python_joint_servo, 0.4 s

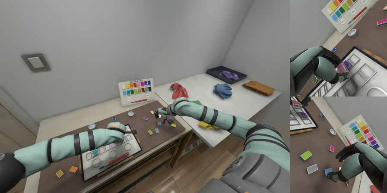R joints 6 71 -12 120 70 -66 44, 424 -356 112, 0 0 -100, 98 20 0, 41, tips 12 13 105, 18 66 105, 3 66 105. L joints 78 13 -86 85 56 -85 122, 477 -112 76, 5 -9 -99, -99 10 -6, 26, tips 13 -20 104, 17 -58 105, 4 -59 105. Torso joints 285. Base. Camera 113 -47 626, 67 -41 -62, -49 -87 4
right.servo_j([0.104, 1.234, -0.204, 2.086, 1.230, -1.153, 0.771])
right.gripper.move(0.041)
right.move_thumb(0.012, 0.013, 0.105)
right.move_index(0.018, 0.066, 0.105)
right.move_middle(0.003, 0.066, 0.105)
left.servo_j([1.366, 0.224, -1.502, 1.482, 0.976, -1.489, 2.136])
left.gripper.move(0.026)
left.move_thumb(0.013, -0.020, 0.104)
left.move_index(0.017, -0.058, 0.105)
left.move_middle(0.004, -0.059, 0.105)
torso.move(0.285)
base.move(0.000, 0.000, 0.000)

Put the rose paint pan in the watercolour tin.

right.servo_j([0.190, 1.040, -0.370, 2.165, 0.986, -1.359, 1.074])
right.move_thumb(0.012, 0.012, 0.105)
right.move_index(0.018, 0.067, 0.105)
left.servo_j([1.287, 0.334, -1.507, 1.484, 0.856, -1.398, 2.155])
left.gripper.move(0.012)
left.move_thumb(0.013, -0.025, 0.103)
left.move_index(0.017, -0.055, 0.104)
left.move_middle(0.003, -0.057, 0.104)
